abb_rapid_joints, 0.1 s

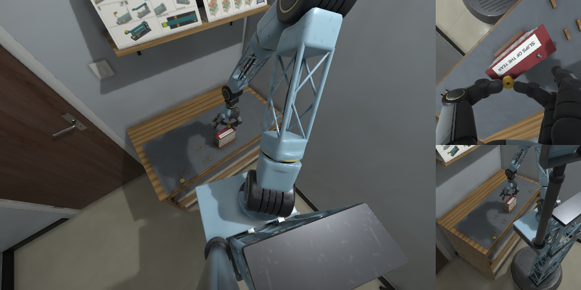R joints 26 33 23 127 -30 26 -46, 563 -58 960, -1 0 -100, 40 92 0, 18, tips 0 -22 158, 30 95 176, 0 19 160, -30 105 172. Torso joints 602. Base. Camera 5 184 1736, 48 -14 -86, -28 -96 0
MoveAbsJ [26.3,33.1,23.1,126.8,-29.8,25.6,-45.6], vmax, fine, tool0;
g_MoveTo 18.2;
Set_thumb [0.0,-22.1,157.8];
Set_index [30.3,94.8,176.2];
Set_middle [0.0,19.5,159.9];
Set_ring [-30.3,104.8,172.4];
Set_torso [601.5];
Set_base [0.0,0.0,0.0];

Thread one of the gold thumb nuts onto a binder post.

MoveAbsJ [25.7,33.6,22.4,126.8,-30.4,24.9,-45.0], vmax, fine, tool0;
g_MoveTo 3.5;
Set_thumb [0.0,-18.4,155.7];
Set_index [30.3,94.7,176.3];
Set_middle [0.0,14.3,157.6];
Set_ring [-30.3,108.0,170.2];
Set_base [0.1,0.0,0.0];
